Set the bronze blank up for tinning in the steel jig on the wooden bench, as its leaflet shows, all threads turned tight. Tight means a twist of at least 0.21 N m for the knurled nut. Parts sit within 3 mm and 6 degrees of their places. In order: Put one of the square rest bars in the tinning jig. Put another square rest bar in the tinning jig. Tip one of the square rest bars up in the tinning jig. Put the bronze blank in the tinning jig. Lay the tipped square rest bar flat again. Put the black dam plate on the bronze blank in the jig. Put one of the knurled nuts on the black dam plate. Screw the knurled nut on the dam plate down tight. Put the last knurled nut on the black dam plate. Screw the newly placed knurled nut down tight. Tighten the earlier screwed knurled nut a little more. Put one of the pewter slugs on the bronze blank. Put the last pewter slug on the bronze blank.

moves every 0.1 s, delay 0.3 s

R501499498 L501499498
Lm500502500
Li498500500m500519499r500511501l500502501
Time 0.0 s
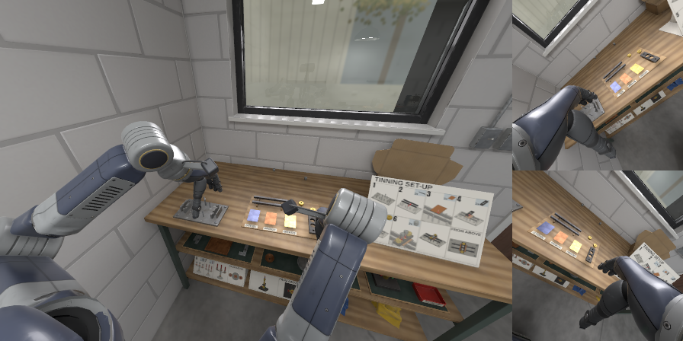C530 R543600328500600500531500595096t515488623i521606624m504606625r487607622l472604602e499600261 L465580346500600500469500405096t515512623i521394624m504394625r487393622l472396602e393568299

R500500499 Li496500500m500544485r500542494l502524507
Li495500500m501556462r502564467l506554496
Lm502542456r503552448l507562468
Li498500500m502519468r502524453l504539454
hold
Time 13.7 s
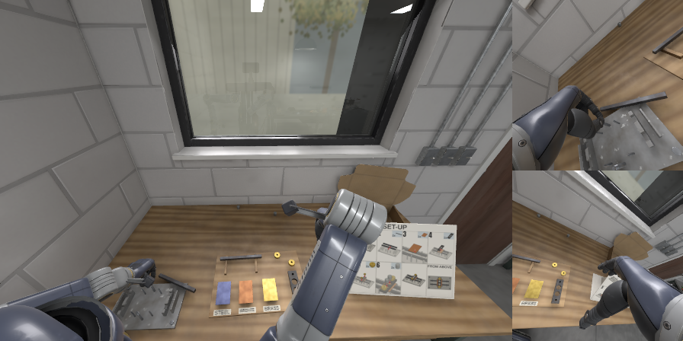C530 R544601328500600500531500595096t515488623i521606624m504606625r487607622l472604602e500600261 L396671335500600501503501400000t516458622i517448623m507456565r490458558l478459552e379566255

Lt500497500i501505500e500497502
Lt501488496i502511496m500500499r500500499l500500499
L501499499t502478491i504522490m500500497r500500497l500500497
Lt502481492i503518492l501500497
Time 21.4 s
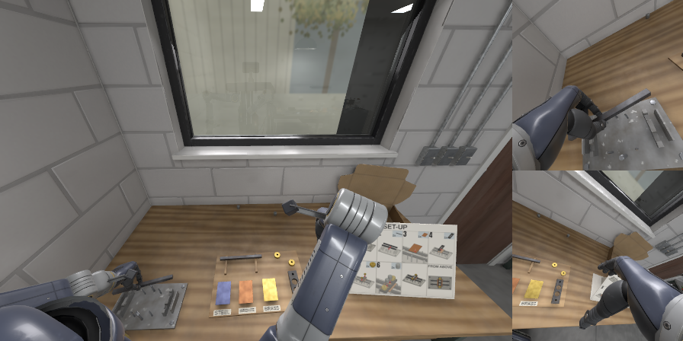C530 R544600328500600500531500595096t515488623i521606624m504606625r487607622l472604602e500600261 L391671333514599500525497403000t516464624i516443626m507455563r490457556l478459551e379561257

L500504499502510501500
L501504499502510501500
L501506498501508501500
L501508498501506500500e500509504
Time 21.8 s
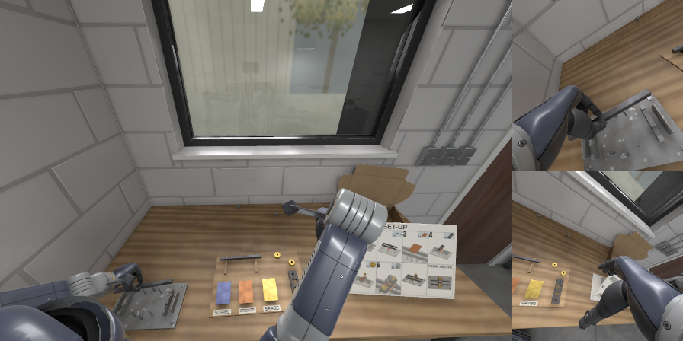C530 R544600328500600500531500595096t515488623i521606624m504606625r487607622l472604602e500600261 L391673334512599500512498401000t516464624i516443626m507455563r490457556l478459551e380560261

L501512498
L501514499
L501513499
L501511499
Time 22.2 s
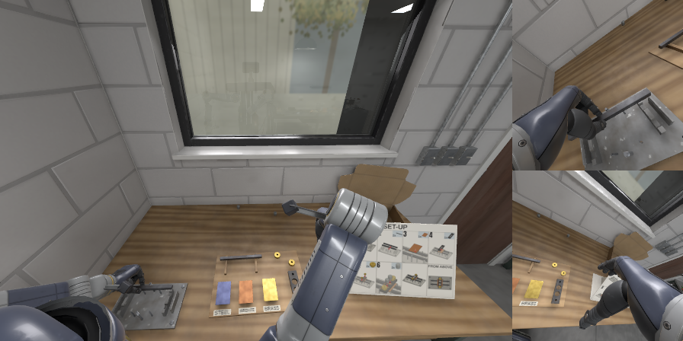C530 R544600328500600500531500595096t515488623i521606624m504606625r487607622l472604602e499600262 L391677333512599500501500400000t516464624i516443626m507455563r490457556l478459551e380563263

L500505499
L501500499
hold
hold
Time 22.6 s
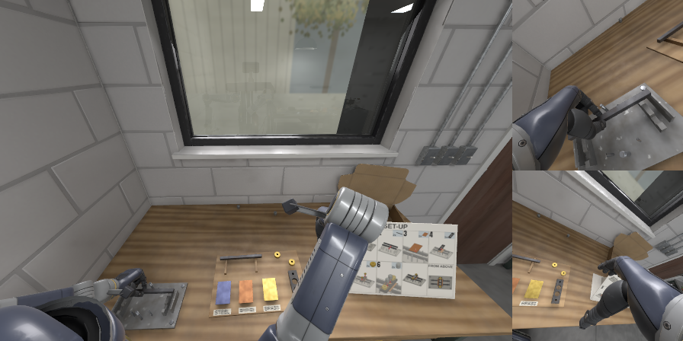C530 R544600328500600500531500595096t515488623i521606624m504606625r487607622l472604602e500600262 L391683333512599500501500400000t516464624i516443626m507455563r490457556l478459551e380569263

L501504498500500501500
L501509498
L500510498
L500508499
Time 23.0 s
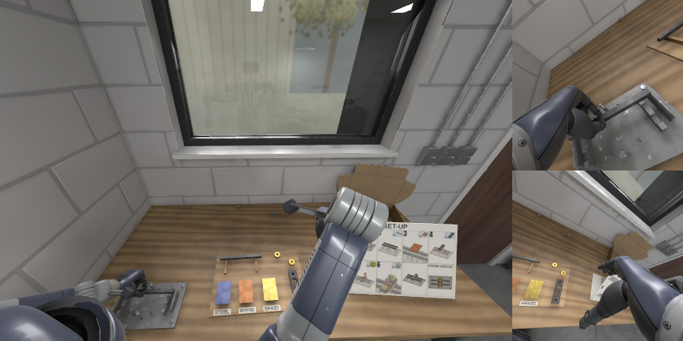C530 R544600328500600500531500595096t515488623i521606624m504606625r487607622l472604602e499600262 L391683334512599500501500400000t516464624i516443626m507455563r490457556l478459551e380570263

L501504499
Lt503471487i507532484
L501499498
hold
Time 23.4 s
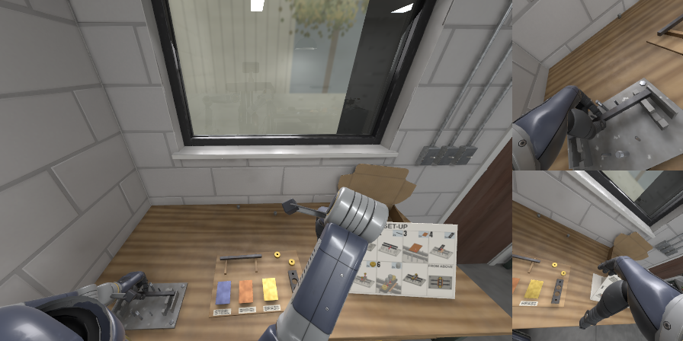C530 R544600328500600500531500595096t515488623i521606624m504606625r487607622l472604602e500600262 L391688333511599500501500400000t516464624i516443626m507455563r490457556l478459551e380573263

L501500498t502477491i505525489
Lt501492498i502509497
Lt500501500i500499500
Lt500502500i500498500
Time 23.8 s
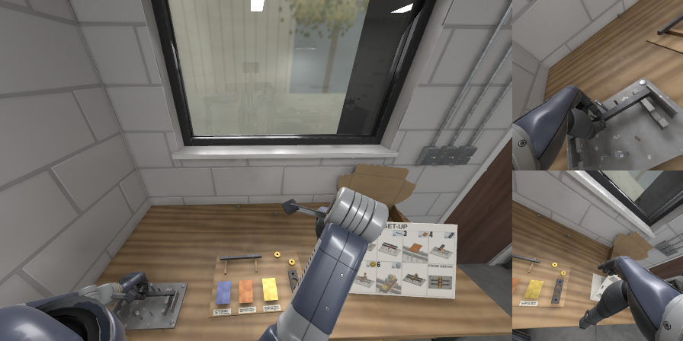C530 R544600328500600500531500595096t515488623i521606624m504606625r487607622l472604602e499600262 L391688333511599500501500400000t516464624i516443626m507455563r490457556l478459551e380574263

Lt500503500i499497500
Lt500504499i499497499
L500499499t500509500i499490499m500501505r500502504l500501502
Lt500506500i500492499m500501504r500501504l500502505
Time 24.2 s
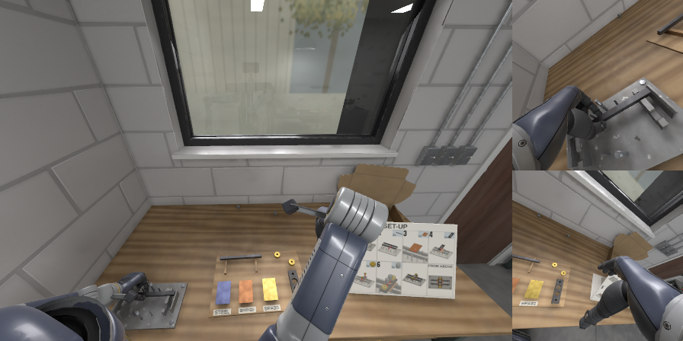C530 R544600328500600500531500595096t515488623i521606624m504606625r487607622l472604602e499600262 L391688333511599500501500400004t515467625i516440627m507455563r490457556l478459551e380574263

Lm500501508r500502507l500501504
Li500499500m499500505
Li500501500r500500504l501500502
Lm500500502r500500502
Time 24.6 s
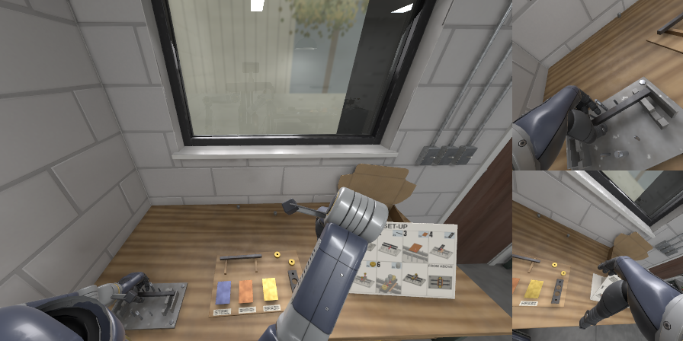C530 R544600328500600500531500595096t515488623i521606624m504606625r487607622l472604602e499600262 L391688333511599500501500400015t515474624i515432625m507456566r490459559l478460554e380574263

L501496499m500500502r500500502l500500502
L501484499m500500502r500500502l500500502
L503471500m500500502r500500502
L512462504m500500502
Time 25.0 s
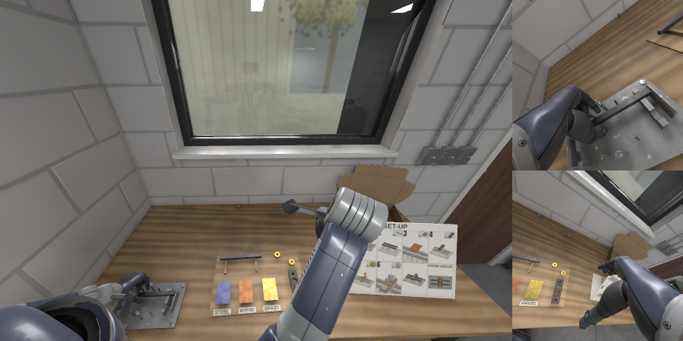C530 R544600328500600500531500595096t515488623i521606624m504606625r487607622l472604602e499600262 L391688333511599500501500400015t515474624i515432626m506456571r490459564l479460557e380573263

L524461509500500501500l500500501
L538474516
L548490521500499502500
L552498523l501501501
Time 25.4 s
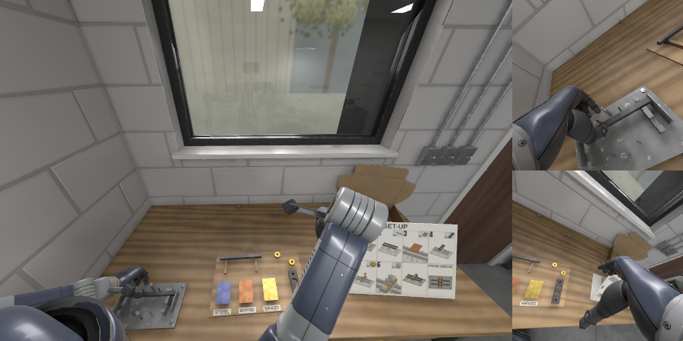C530 R544600328500600500531500595096t515488623i521606624m504606625r487607622l472604602e500600262 L394675335511599500501500400015t515474624i515432626m506457574r490459566l478460559e380561263

L552499523500499502500
L551499523500499502500e507530525
L552499523500499502500e511529532
L552499523501499502500e515528536
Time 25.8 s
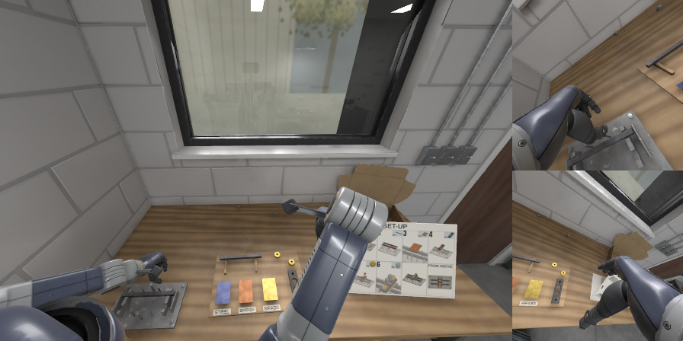C530 R544600328500600500531500595096t515488623i521606624m504606625r487607622l472604602e499600262 L414670345508600500502500400015t515474624i515432626m506457574r490459566l479461560e380571268

L552499522501499502500e519525539
L552499523500499502500e523521542
L552499523500499502500e528520543
L551499522500499502500e532517542
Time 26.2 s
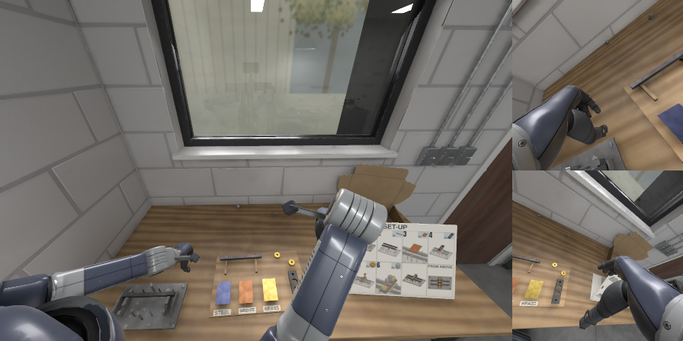C530 R543600328500600500531500595096t515488623i521606624m504606625r487607622l472604602e499600261 L437671355505600500504500400015t515474624i515432626m506457574r490459566l479461560e386583283

L551499522500499502500e536514541
L549499521e538510538
L545499519501499501500e537508532
L533499513501499501500
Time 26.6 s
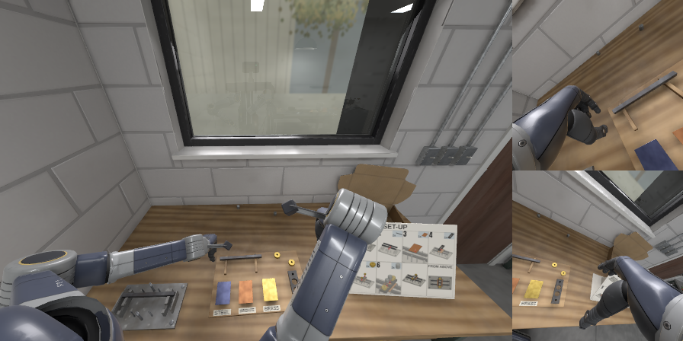C530 R543600328500600500531500595096t515488623i521606624m504606625r487607622l472604602e499600261 L460671366502600499506499400015t515474624i515432626m506457574r490459566l479461560e400590302

L520499507
L508498503
hold
L500499499
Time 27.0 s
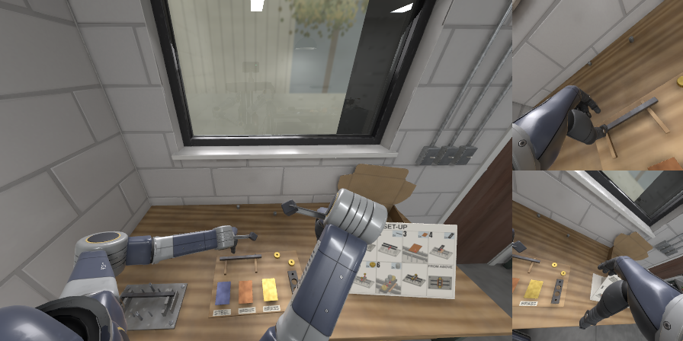C530 R543600328500600500531500595096t515488623i521606624m504606625r487607622l472604602e499600261 L476671373500600500507499400015t515474624i515432626m506457574r490459566l479461560e412593312

hold
L501502499
L501515498500500501500
L500529498e509514499
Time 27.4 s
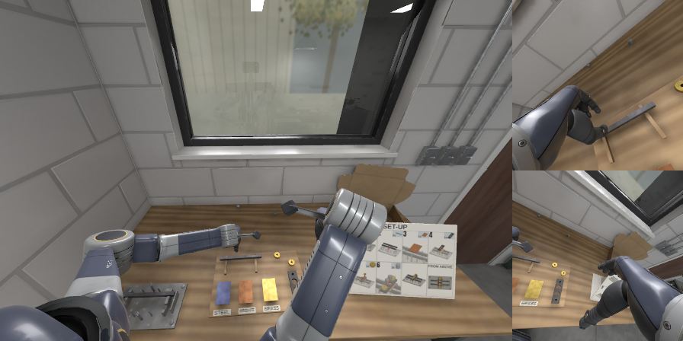C530 R543600328500600500531500595096t515488623i521606624m504606625r487607622l472604602e499600261 L478671374501600500507500400015t515474624i515432626m506457574r490459566l479461560e413593312

L500538498e512518498
L501540498e514521496
L501531497e512517497
R501500498 L500519498
